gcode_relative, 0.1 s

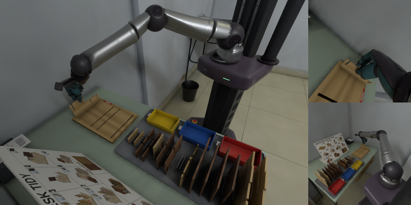R 726 -323 103, -3 -4 -100, 41 -91 3, 0, tips 16 41 124, 22 56 125, 4 55 124, -10 40 66, -21 39 60. Base. Camera 767 361 558, -44 -61 -66, -79 61 -5

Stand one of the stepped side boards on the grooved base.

G91 G1 X0.5 Y0.0 Z-0.5 A0.3 B-0.4 C0.0 S0.4
